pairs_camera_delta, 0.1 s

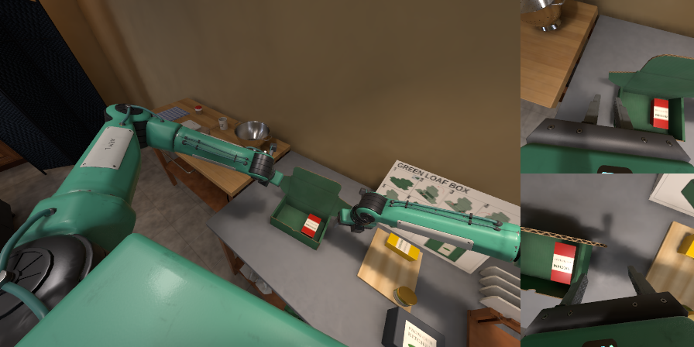R 348 215 703, 4 54 84, 98 13 -12, 76. L 51 23 732, 23 21 95, 85 44 -31, 26. Base. Head 24 45. Camera 774, 0 -70 -71

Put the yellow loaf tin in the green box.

R: position x=+63 y=+5 z=-16 rotation rx=-0.1 ry=-10.0 rz=-10.1 | L: position x=-1 y=+0 z=+0 rotation rx=-0.1 ry=+0.0 rz=+0.0 | base forward=+0 left=+0 turn_left=+0.0
